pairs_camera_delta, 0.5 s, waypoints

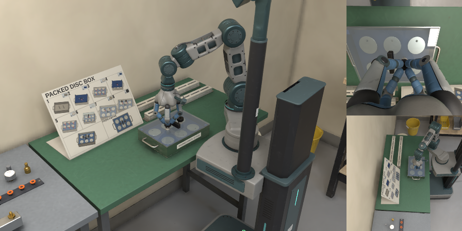R -24 22 1753, 0 86 51, -100 -2 2, 13, tips 0 -16 156, 16 0 156, 0 16 156, -16 0 155. Base. Camera 1022, 0 -86 -51

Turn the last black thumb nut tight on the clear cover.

position x=-1 y=+3 z=+1 rotation rx=-0.3 ry=+58.7 rz=+35.3 grip=-13 thumb thumb_x=+0 thumb_y=+6 thumb_z=-3 index index_x=-11 index_y=+0 index_z=-6 middle middle_x=+0 middle_y=-12 middle_z=-6 ring ring_x=+10 ring_y=+0 ring_z=-5 | base forward=+0 left=+0 turn_left=+0.0
